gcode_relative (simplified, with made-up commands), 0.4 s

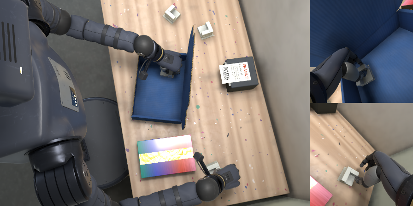R 503 -349 68, 0 0 -100, 100 5 0, 20, tips 15 22 124, 16 71 125, 6 44 74, -10 40 66, -21 39 59. L 457 86 37, 4 0 -100, -86 52 -3, 6, tips 16 -32 124, 15 -61 126, 7 -45 63, -10 -43 56, -22 -42 51. Base. Camera 259 -268 1266, 8 20 -98, 95 -32 1

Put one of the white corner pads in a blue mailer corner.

T1 G91 G1 X0.0 Y0.0 Z0.0 A0.0 B0.0 C0.0 S20.4
T2 G91 G1 X-1.1 Y-1.2 Z13.4 A0.9 B-2.4 C1.9 S15.2
T2 M100 (thumb) 0.2 6.4 0.2
T2 M100 (index) -0.1 -7.6 0.2
T2 M100 (middle) 0.1 3.2 3.4
T2 M100 (ring) 0.1 4.2 4.3
T2 M100 (little) 0.6 2.0 4.9
